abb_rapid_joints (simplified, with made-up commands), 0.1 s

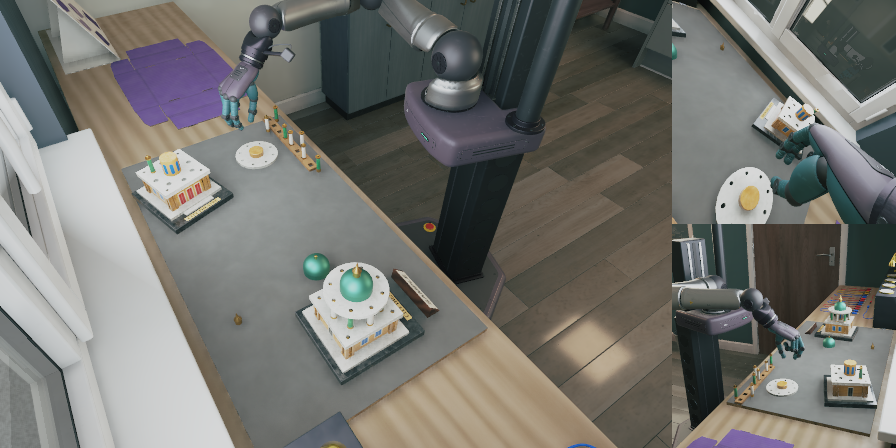R joints 74 82 93 99 -75 53 -10, 565 -106 143, 2 2 -100, 84 55 3, 25, tips 15 27 124, 24 67 125, 6 67 125, -10 40 66, -22 39 60. Torso joints 656. Base. Camera 603 901 798, -18 -66 -73, -96 27 -1
MoveAbsJ [74.0,82.1,92.5,98.9,-75.2,52.8,-10.1], v10, fine, tool0;
g_MoveTo 24.7;
Set_thumb [15.3,27.1,124.3];
Set_index [24.0,66.7,125.5];
Set_middle [6.1,66.8,124.7];
Set_ring [-10.2,40.1,66.0];
Set_little [-21.6,39.4,59.7];
Set_torso [655.8];
Set_base [0.0,0.0,0.0];

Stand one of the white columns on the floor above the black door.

MoveAbsJ [83.9,82.4,92.5,108.6,-76.3,52.8,-8.6], v400, fine, tool0;
g_MoveTo 24.9;
Set_thumb [15.4,27.0,124.3];
Set_index [23.9,66.8,125.5];
Set_middle [6.0,67.6,124.7];
Set_ring [-10.3,40.6,65.6];
Set_little [-21.4,39.4,60.0];
Set_torso [656.8];
